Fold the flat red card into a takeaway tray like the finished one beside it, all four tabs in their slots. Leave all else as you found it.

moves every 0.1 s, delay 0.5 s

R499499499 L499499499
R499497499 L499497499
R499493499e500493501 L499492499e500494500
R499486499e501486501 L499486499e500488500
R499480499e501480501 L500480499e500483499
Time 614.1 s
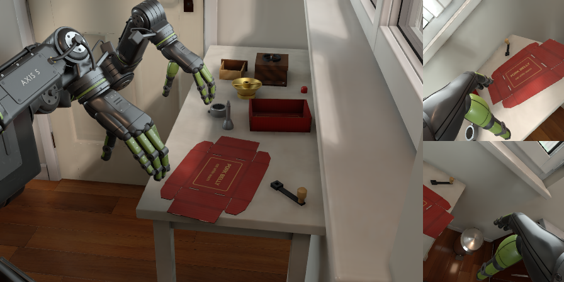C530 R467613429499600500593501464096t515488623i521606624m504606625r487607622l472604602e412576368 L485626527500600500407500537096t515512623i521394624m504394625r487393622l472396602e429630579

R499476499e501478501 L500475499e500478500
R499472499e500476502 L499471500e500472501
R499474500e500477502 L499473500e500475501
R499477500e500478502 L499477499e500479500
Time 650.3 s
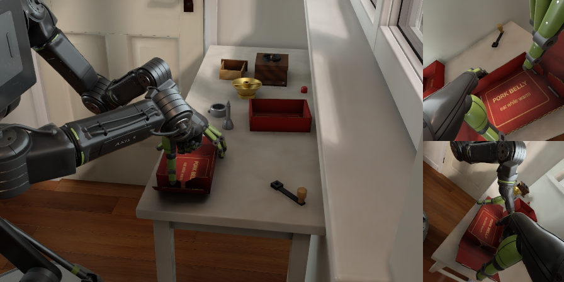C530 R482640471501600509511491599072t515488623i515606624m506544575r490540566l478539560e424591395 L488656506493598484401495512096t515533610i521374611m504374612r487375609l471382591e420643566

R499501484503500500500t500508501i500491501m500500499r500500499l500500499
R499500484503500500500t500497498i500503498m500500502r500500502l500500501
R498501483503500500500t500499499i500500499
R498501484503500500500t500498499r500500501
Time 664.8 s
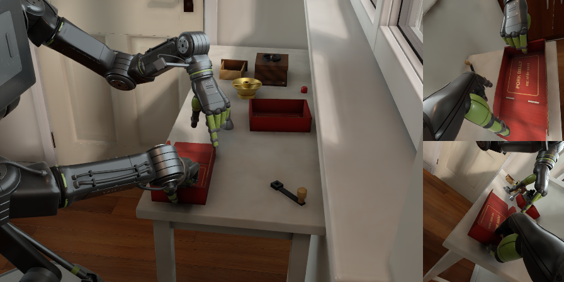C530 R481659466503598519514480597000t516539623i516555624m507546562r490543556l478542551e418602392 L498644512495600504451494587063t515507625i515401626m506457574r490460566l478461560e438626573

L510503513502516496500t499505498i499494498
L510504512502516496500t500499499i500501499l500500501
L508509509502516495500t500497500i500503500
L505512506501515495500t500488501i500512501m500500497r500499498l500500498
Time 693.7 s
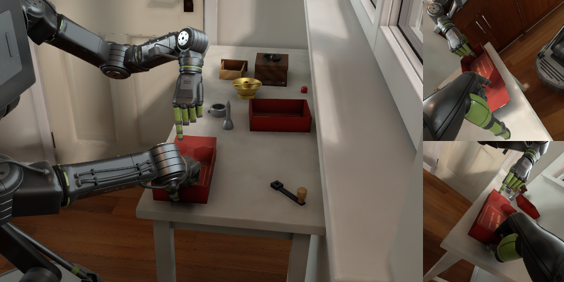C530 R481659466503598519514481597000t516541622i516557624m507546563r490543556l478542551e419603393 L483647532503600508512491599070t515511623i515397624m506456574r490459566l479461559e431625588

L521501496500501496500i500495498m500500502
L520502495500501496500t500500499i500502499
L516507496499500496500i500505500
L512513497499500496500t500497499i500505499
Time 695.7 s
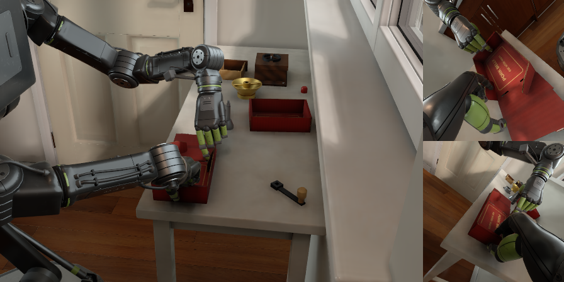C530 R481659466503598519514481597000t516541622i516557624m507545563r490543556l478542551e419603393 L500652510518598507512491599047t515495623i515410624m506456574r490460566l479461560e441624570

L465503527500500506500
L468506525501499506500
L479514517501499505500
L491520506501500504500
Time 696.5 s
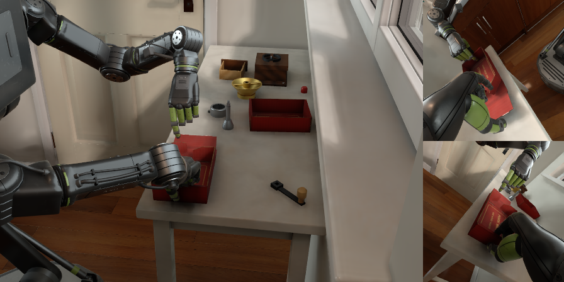C530 R481659466503598519514481597000t516541622i516557624m507545563r490543556l478542551e419603393 L479647529504600508512491599047t514495623i515411624m506456574r490460566l479461560e429627588

L496499470
L493499468
L495498477t500495499
L497497488498501500500t499494500i500502496
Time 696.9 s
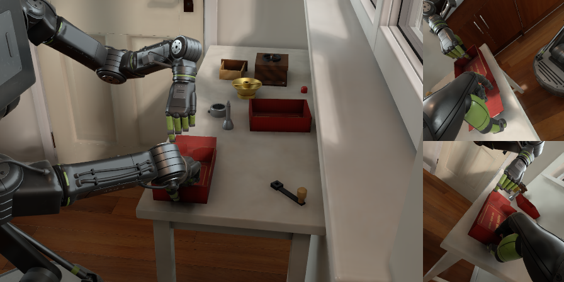C530 R481659466503598519514481597000t516541622i516557624m507545563r490543556l478542551e419603393 L478653527500600509512491599047t514495623i515411624m506456574r490460566l479461560e428629586

R498510500 L500491500495501501500t500486501i501508500m500500499r500500499l500500499
L503484509491500501500t500490501i500506501m500500498r500500497l500500498
L510485521490500501500t500492500i500504501m500500497
L515492530490500501500t500496499i500502499l500500498
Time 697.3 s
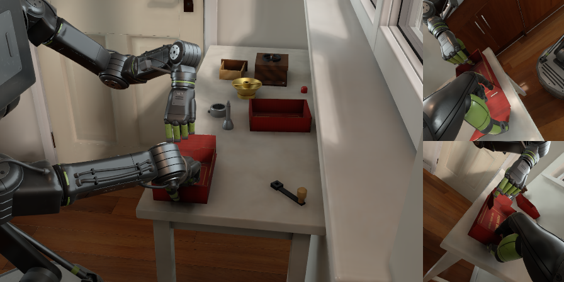C530 R481659466503598519514481597000t516541622i516557624m507545563r490543556l478542551e419603393 L477652516501600510512490599053t516502624i515412624m506456574r490460566l479461560e432630579

L519500534491500501500t500497499i500503499m500500498r500500498
L516504527493500501500t500507499i500494499m500500501r500500501l501500501
L508502513t500505494i500498492m500500503r500500503l501500502
L502500503499500500500t500503493i500498492
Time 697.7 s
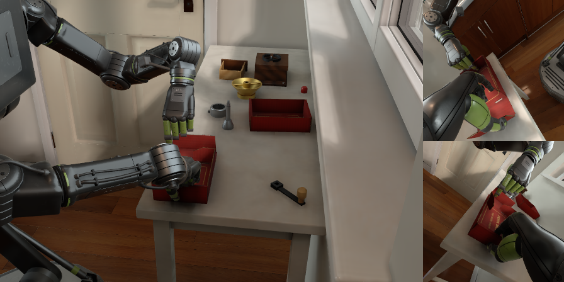C530 R481659466503598519514481597000t516541622i516557624m507546563r490543556l478542551e419603393 L477648514500600504512496599040t516491624i515417623m506456573r490460565l479461559e432629579

Li500502492
Lt500496491i500501495
R500499500500500500500 Lt500490498i501508499m500500499r500500499l500500499
Lt501481496i502516496m500500497r500500497l500500497
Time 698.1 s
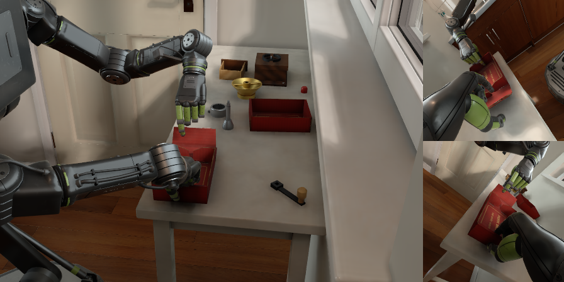C530 R482659466503598519514481597000t516541622i516557624m507545563r490543556l478542551e419603393 L485647526499600491512509599035t515488623i515419622m506456571r490460563l478461557e431627585

Lt501478495i503520493
Lm500500497r500500497
Lt501492494i501506497m500500497r500500497l501499498
Lt499519501i497481505m500500502r500500502l500500502
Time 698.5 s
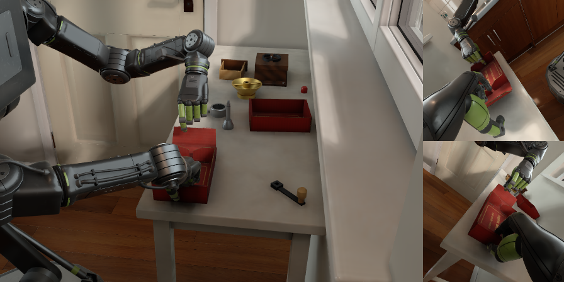C530 R482659466503598519514481597000t516541622i516557624m507545563r490543556l478542551e419603393 L485647527499600490512510599037t516490615i515419613m506456574r490460566l479461559e430627585

Li497481505m500500502r500499503l500500504
Li497483504m500500505
L500504501498500500500t500503497i500497497r500500502l500500502
L505519505494500500500t499499497m500500502
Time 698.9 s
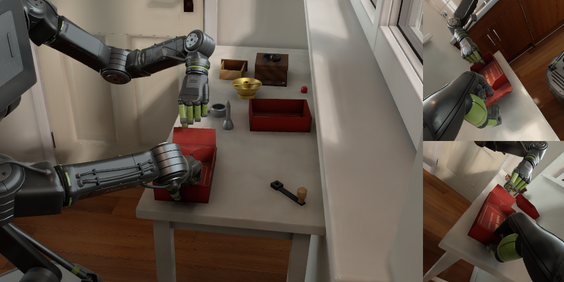C530 R482659467503598519514481597000t515541622i516557624m507545563r490543556l478542551e419603393 L485647527499600490512510599006t516468609i518438606m506456571r490460563l479461557e430627585

L508531508491500501500t500500499i500500501
L506530506490500501500t500495499i500505499m500500499r500500499l500500499
L503522502492500501500t501500500i500501499m500500499r499500500l501500500
L501511499t501493499i501507497m500500498r500500499l500500498
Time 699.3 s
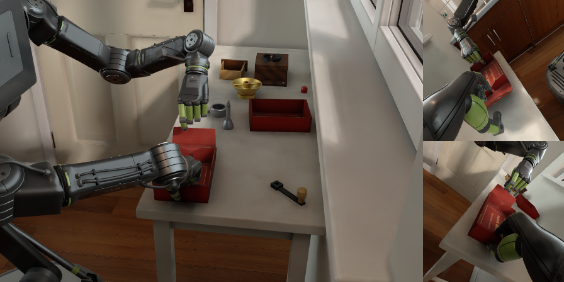C530 R482659467503598519514481597000t515541622i516557624m507545563r490543556l478542551e419603393 L485647527499600490512510599031t516485610i516421611m506456572r490459565l479461559e430627585

Lt500501499i500499499m500500499l501500500
L499499500500500499500m500500501r500500501
Lr500500501l500500501
Lt500501500
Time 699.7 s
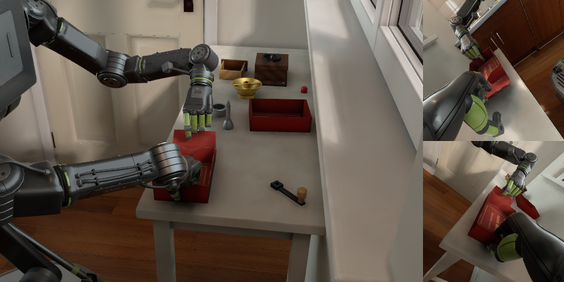C530 R482659467503598519514481597000t515541622i516557624m507545563r490543556l478542551e418603393 L488657529497598479512521597030t515484608i516422610m506456574r490460566l479461560e427631585

hold
hold
L499498499
hold
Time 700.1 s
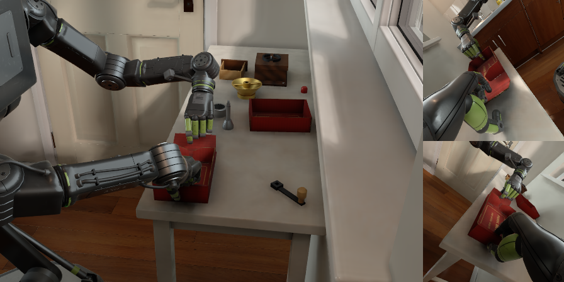C530 R482659467503598519514481597000t515541622i516557624m507545563r490543556l478542551e418603393 L489661529497597476512524596026t516482607i516425607m506456573r490460565l479461559e427632584

hold
R499506500 L498500495500499500500
R499510500 L498501491
R498510499 L498501489501499500500
L499499487502499500500
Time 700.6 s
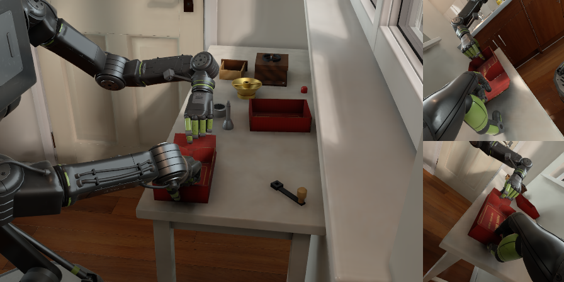C530 R482659467503598519514481597000t515541622i516557624m507545563r490543556l478542551e418603393 L489660529497597476512524596028t516482607i516424607m506456574r490460566l479461560e426632584

L499496485504500500500
L499493485505500500500
R498510499 L499490485505500499500
L498489484505500499500
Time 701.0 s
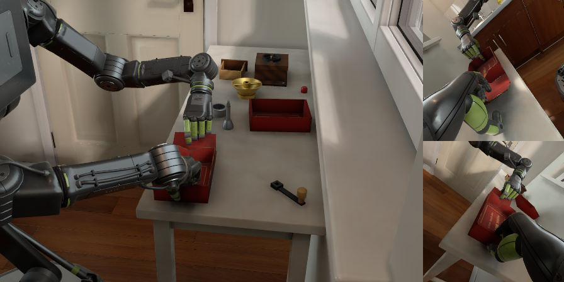C530 R482659467504598520514480597000t515541622i516557624m507545562r490543556l478542551e418603393 L488661527498597476511524596028t516482607i516424607m506456574r490460566l479461560e426632583

L498486483505500499500
L498484481506500500500
L498482477505500500500
L498483471503500500500
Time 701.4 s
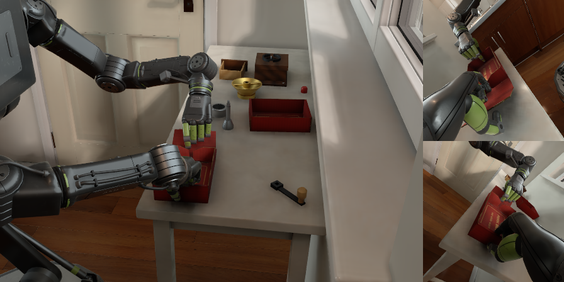C530 R482659467504598520514480597000t515541622i516557624m507545562r490543556l478542551e418603394 L488659521498598482510519598028t516482607i516424607m506456574r490460566l479461560e428632581

L497488467
L497489467
L498479486
L501468509t500498499
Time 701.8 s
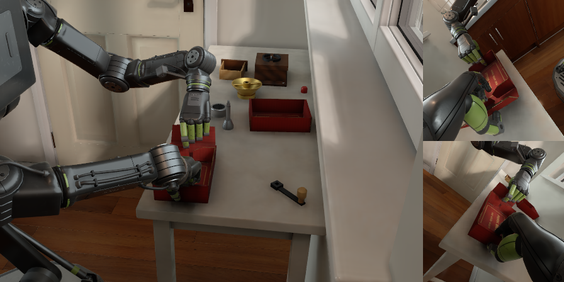C530 R482659467504598520514480597000t515541622i516557624m507545562r490543556l478542551e418603394 L487653513499599490510510599028t516483607i516424607m506456574r490460566l479461560e432631577

L503473530
L503484541
R498510500 L502494530500500500500
hold
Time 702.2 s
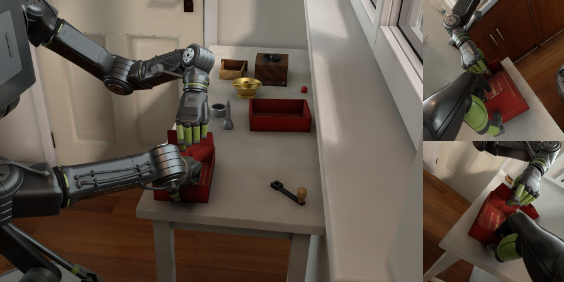C530 R482659466504598520514480597000t515541622i516557624m507545562r490543556l478542551e418603394 L486647501499600492511508599030t516485608i516424607m506456574r490459566l479461560e437629570

L500500501
hold
hold
hold
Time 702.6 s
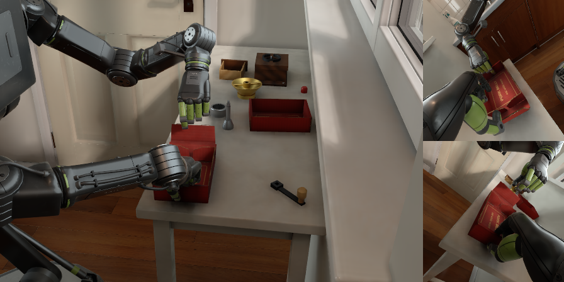C530 R482659467504598520514480597000t515541622i516557624m507545562r490543556l478542551e418603394 L487638513499600491510509599027t516482606i516424607m506456574r490460566l479461560e438625575

L500500500
hold
L500500500
hold
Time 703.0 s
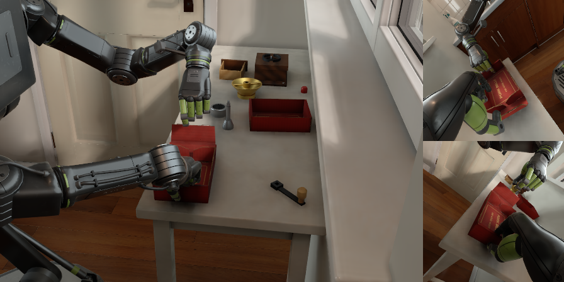C530 R482659467504598520514480597000t515541622i516557624m507545562r490543556l478542551e418603394 L487638514499600491511509599027t516482606i516424607m506456574r490460566l479461560e437625577

hold
Lt500501501i500499502
Lt501505508i499493510
Lt502514515i498483516
Lt500523516i499477514
Lt497524509
Lt500517502
Lt499507499i501495499
Lt500503499
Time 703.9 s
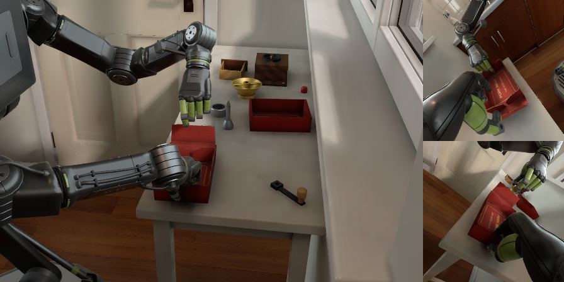C530 R482659467504598520514480597000t515541622i516557624m507545562r490543556l478542551e418603394 L487638514499600491511509599030t516484608i516421611m506456574r490460566l479461560e437625577

hold
hold
Lt499500500
hold
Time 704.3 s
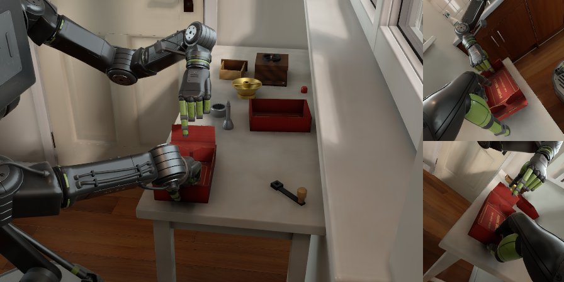C530 R482659467504598520514480597000t515541622i516557624m507545562r490543556l478542551e418603394 L487638514499600491511509599068t516510624i515398625m506456574r490460566l479461560e437625577

L500499502t500497501i500503501
L500499506499500500500t500497501
L501499510498500500500t500496501i500505501
L501498514498500500500t500496501i500503501
L501497515498500500500t500496501i500505501
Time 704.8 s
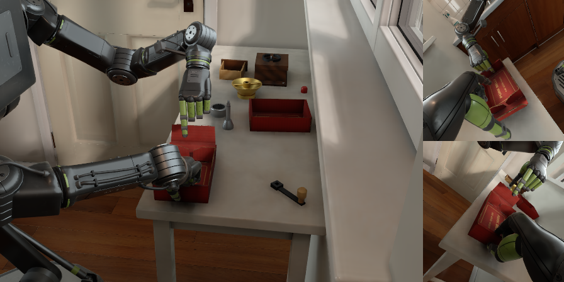C530 R482659467504598520514480597000t515541622i516557624m507545562r490543556l478542551e418603394 L487638514499600491511509599072t515513623i515394624m506456574r490460566l479461560e437625577

L501497515498500500500t500489502i500512502m500500498r500500498l500500499
L501498515t500495500i500505500m500500501r500501500l501500500
L501498515499500501500m500500501r500500501
L501498514498500501500t500500499i500500499m500500501r500500501
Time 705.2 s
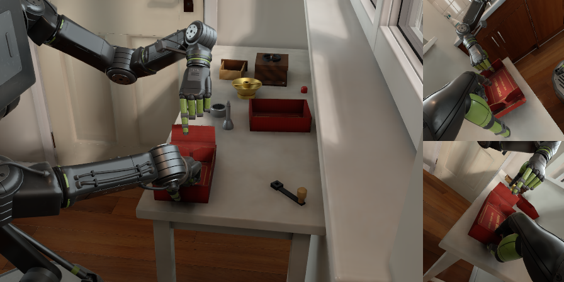C530 R482659467504598520514480597000t515541622i516557624m507545562r490543556l478542551e418603394 L487638517499599490511510599066t515509624i515399625m506456574r490460566l479461560e437625578

L501497514498500500500t500498500
L501498514498500500500t500493501i500508501m500500499r500500499l500500499
L501500515t500498500i500503500r499500500l499500500
L501501515499500500500t500498500i500504500r499500500
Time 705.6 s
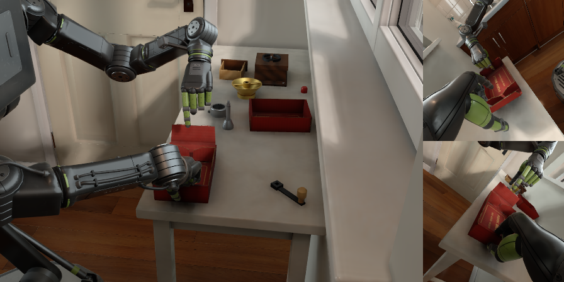C530 R482659467504598520514480597000t515541622i516557624m507545562r490543556l478542551e418603394 L488637524499599487510513599054t515501625i515407626m506456574r490460565l479461559e435624582

L501502514498500500500t500499499i500502499r500500501
L501504513498500501500t499493500i499504500m500500501l501500500
L501506513498500500500t499497500i499504500l501500500
L501509510498500500500t500496500i500505500
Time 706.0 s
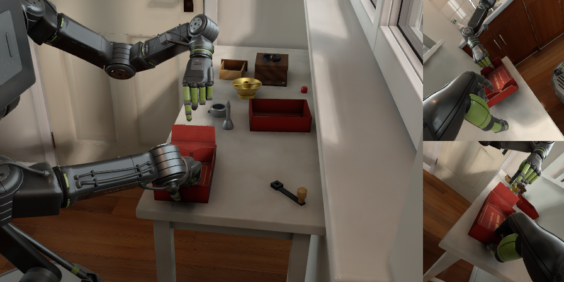C530 R482659467504598520514480597000t515541622i516557624m507545562r490543556l478542551e418603394 L489636530498599484510516598049t516498625i515410626m506456574r490460566l479461559e434624585

L500513506i500504500
L500516501499500500500t500492500i500505500
L499517496498500500500t500495500i501507500m500500499r500500499l500500499
L499515493t500488499i501515498m500500497r500500497l500500497
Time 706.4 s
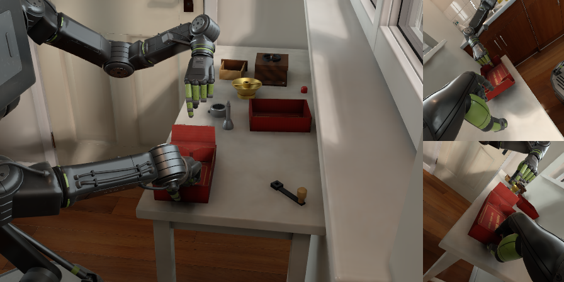C530 R482659467504598520514480597000t515541622i516557624m507545562r490543556l478542551e418603394 L489638536498598482510518598044t515494625i515414625m506456574r490460566l479461560e432623588

L499512491499500500500t500497500i500503500m500500499r500500499l500501500
L499509490498500500500t500500499i500501500m500500501r500500501l500500501
L499508489t501491499i501509499m500501500r500499500l500500501
L498505487498500500500t500496500i500501500m500500501r500500501l500500501
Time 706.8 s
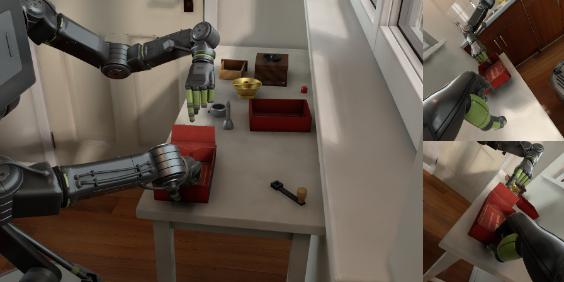C530 R482659467504598520514480597000t515541622i516557624m507545562r490543556l478542551e418603394 L489644538498598479510521597036t515489625i515420625m506456575r490460567l479461560e430625589

L498500483497500501500t500496500
L498496481495500501500r500500501
L499494482494500500500
L498494485493500500500
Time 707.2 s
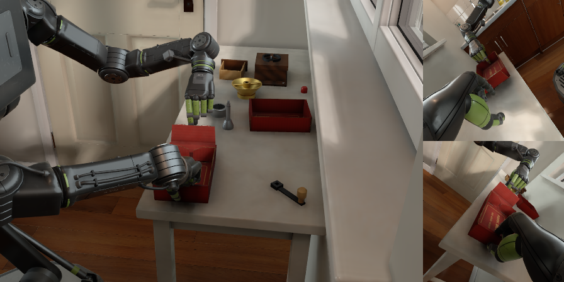C530 R482659467504598520514480597000t515541622i516557624m507545562r490543556l478542551e418603394 L489649534498597477510523597028t515484624i515426625m506456574r490460566l479461559e428628587

L498494486493500501500
L499496486493500501500
L499498485493500500500
L498500485493500500500i499499500
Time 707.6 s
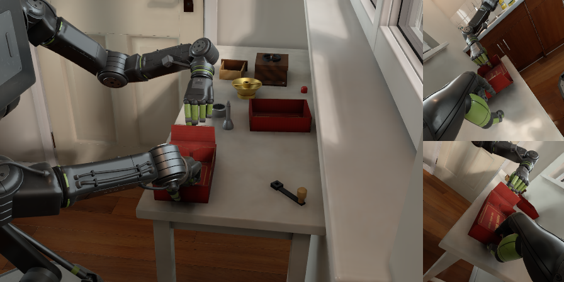C530 R482659467504598520514480597000t515541622i516557624m507545562r490543556l478542551e418603394 L488649527497596471510529595022t515479624i516428625m506456574r490460566l478461560e428630584

L498501485494500501500
L498503485494500501500
L498504485495500500500i500498501
L499505487497500500500
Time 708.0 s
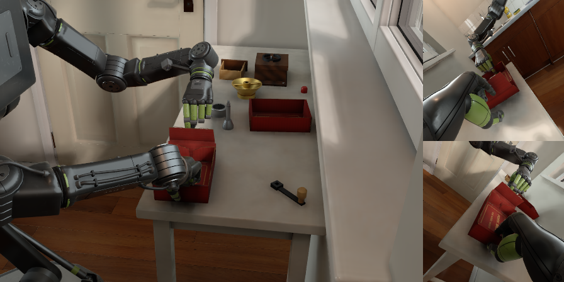C530 R482659467504598520514480597000t515541622i516557624m507545562r490543556l478542551e418603394 L488647520496592462510538592022t515479624i516428625m506456574r490460566l478461560e428632581

L499505488
L499505488
L498506489501500500500
L499506491505500500500
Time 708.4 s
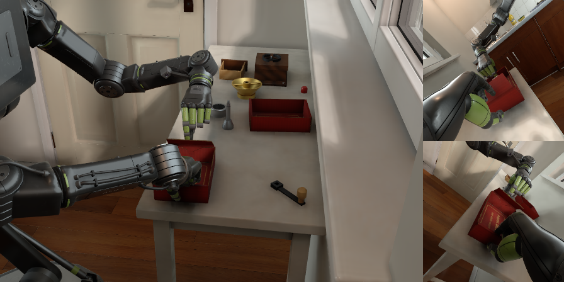C530 R482659467504598520514480597000t515541622i516557624m507545562r490543556l478542551e418603394 L487648514495588453509547588022t515479624i515429625m506456574r490460566l478461560e427635577

L499506493511500499500
L500506495515500498500
L500508496515500498500
L500508498513500499500t500498500i500505499
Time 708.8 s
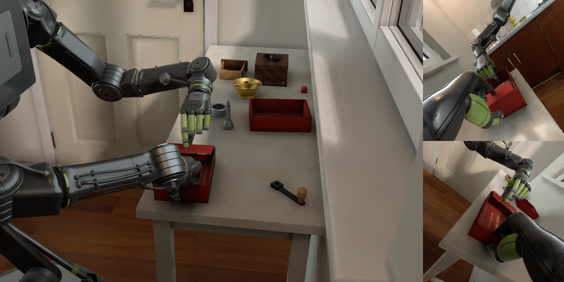C530 R482659467504598520514480597000t515541622i516557624m507546562r490543556l478542551e418603394 L486650509495588452509548587023t515479624i515426626m506456574r490460566l478461560e427636574

L500506499510500499500t500493499i501510498m500500499r500500498l501499499
L500504501507500499500m500500497r500500497l501499498
L500504502504500499500t500494499l501500497
L500503503503500500500i500505500m500500497r500500498l500500498
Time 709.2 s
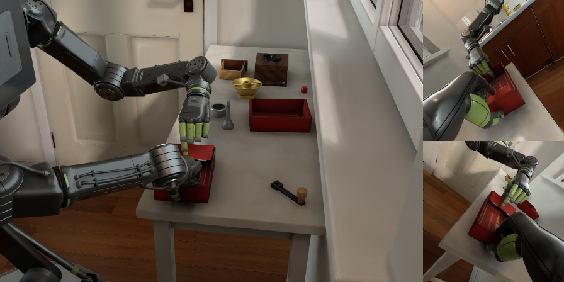C530 R482659467504598520514480597000t515541622i516557624m507546562r490543556l478542551e418603394 L486653506497594467510533594023t515479624i515426626m506456574r490460566l478461560e428635573

L500502504t500497500i500505499
L500502505
L500502506t500497500i501506499
L500502506i501507499
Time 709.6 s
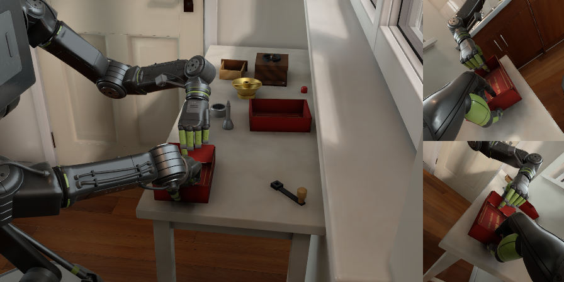C530 R482659467504598520514480597000t515541622i516557624m507546562r490543556l478542551e419603394 L486656507498598479511521597014t515474623i516433625m506456572r490460564l479460558e431633573

L500502506
L500502506t500498500
L500502505
L500502503t500498499i500508498
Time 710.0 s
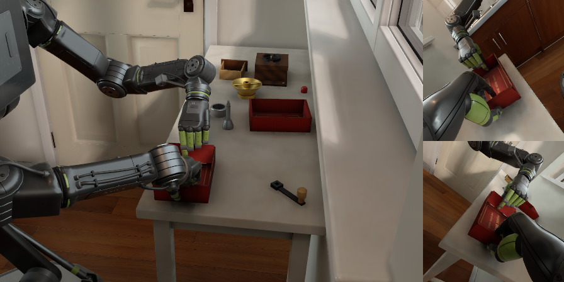C530 R482659467504598520514480597000t515541622i516557624m507546562r490543556l478542551e419603394 L486656507498598481511519598012t515471623i515433625m506456570r490460563l479461557e431633573

Lt500498500
Li501507499
Lt500499500
Lt500497499i501508498r500499499l500500499
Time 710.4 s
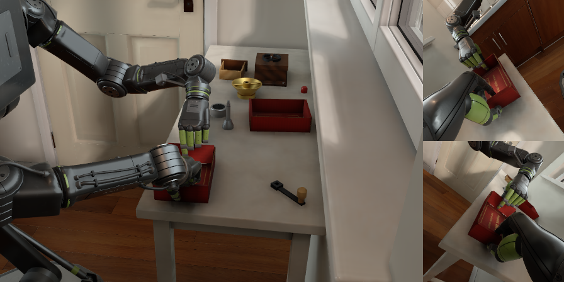C530 R482659467504598520514480597000t515541622i516557624m507546562r490543556l478542551e419603394 L486656508498598481511519598009t516469623i516434625m506456569r490460563l479461557e431633574

R500499500500500500500 L500500500500500500500t500495499i501510498
Lt500495499i501511497
R500500501 Lt500493498i501511497m500500499r500500499
Lt501491498i502511497l500499499
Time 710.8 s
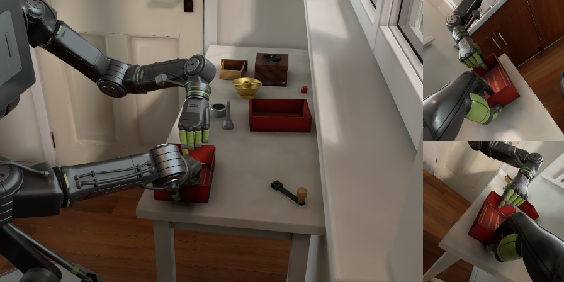C530 R482659467504598520514480597000t515541622i516557624m507546562r490543556l478542551e419603394 L486656508498598481511519598006t516467623i516436625m506456569r490460563l479461557e431633574

Lt501490497i502512496r500500499
L499499501t501489497i502513496r500499499
Lt501488496i502515495m500500499r500499499l501500499
Lt501487496i503516495r500500499
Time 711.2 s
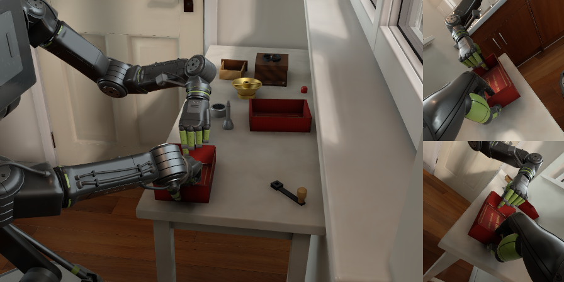C530 R482659467504598520514480597000t515541622i516557624m507545563r490543556l478542551e418603394 L487656508498598482511519598003t516466623i516439625m507456569r490459562l478461556e431633574

Lt501485495i503517494r499500499
L499500502
L498500502499500500500t501483494i502519493m500500499r500499498l500499499
Lt501483494i503520492
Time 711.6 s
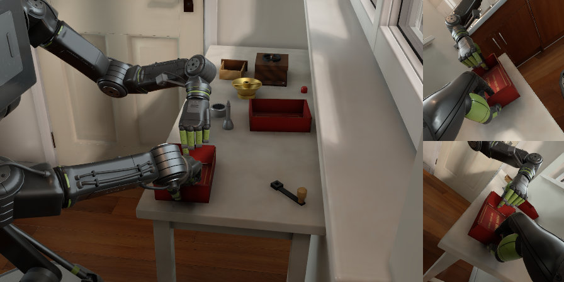C530 R482659467504598520514480597000t515541622i516557624m507545563r490543556l478542551e418603393 L487656508498598482511519598002t516465623i516440625m507456568r490459561l478460555e431633574

Lt502482493i504521491m500500499
Lt502481492i504522490m500499499l500500499
L499499500
Lt502480492i503524489m500500499r499500499l500500499
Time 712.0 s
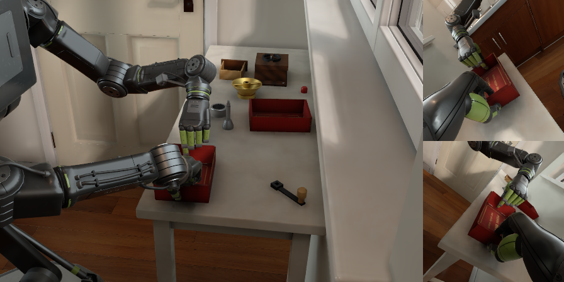C530 R482659467504598520514480597000t515542622i516557624m507545563r490543556l478542551e418603393 L486656509498598481511519598000t516463623i516441625m507456567r490459560l479460554e431633574

Lt501480491i502524488m500500499
Lt501479491i502524488r500500499l500500499
Lt502478490i504524488m500500499r500499499
Lt502477490i504525487m500500499
